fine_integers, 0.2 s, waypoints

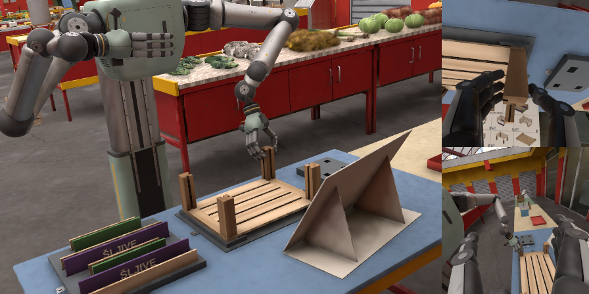R 408 -126 559, 4 100 -8, 100 -4 -8, 126, tips 0 -75 145, 23 74 147, 0 74 147, -23 74 147. L 401 258 107, 45 -3 -90, 2 100 -2, 40, tips 0 30 145, 23 -27 147, 0 -28 147, -23 -26 146. Base. Camera 1643 -779 722, -78 53 -34, 59 80 -10
40764,-12564,55886,-13365,-11900,-11409,12610,0,-7532,14508,2303,7363,14674,0,7363,14674,-2303,7363,14674,40089,25781,10717,235,26798,-301,4007,0,2976,14466,2303,-2736,14683,0,-2801,14693,-2303,-2625,14635,0,0,0

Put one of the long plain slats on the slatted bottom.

40732,-12534,55899,-13360,-11908,-11417,12610,0,-7528,14510,2303,7360,14675,0,7360,14675,-2303,7360,14675,40062,25759,10798,287,26730,-256,4273,0,3120,14466,2303,-2923,14678,0,-3023,14689,-2303,-2997,14628,-22,-20,2
